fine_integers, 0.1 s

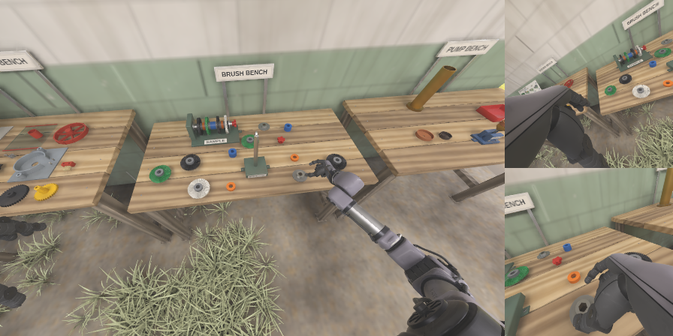R 508 -500 101, 57 41 -71, 51 -86 -8, 36, tips 15 11 125, 24 81 126, 5 44 75, -11 40 66, -27 37 60. L 431 291 461, 0 0 -100, -100 0 0, 96, tips 15 12 123, 26 -105 124, 5 -106 125, -16 -106 122, -40 -102 103. Base. Head -27 55. Camera 224 -33 781, 51 -26 -82, -46 -89 0
50777,-50020,10121,-25867,-6652,-10315,3635,1494,1125,12461,2362,8147,12565,500,4372,7473,-1132,4029,6603,-2700,3747,5989,43121,29097,46125,22209,-22209,22,9600,1503,1197,12309,2592,-10543,12444,500,-10619,12530,-1612,-10634,12168,-3972,-10202,10318,0,0,0,-4789,9590

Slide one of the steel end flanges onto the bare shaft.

49677,-52441,7674,-26013,-6323,-10404,3619,1510,1187,12465,2348,8102,12565,500,4371,7507,-1131,4026,6538,-2707,3770,6019,43139,29120,46138,22216,-22215,13,9600,1502,1195,12310,2592,-10540,12445,500,-10617,12531,-1612,-10634,12168,-3972,-10202,10319,-1,-7,-1,-4781,9591
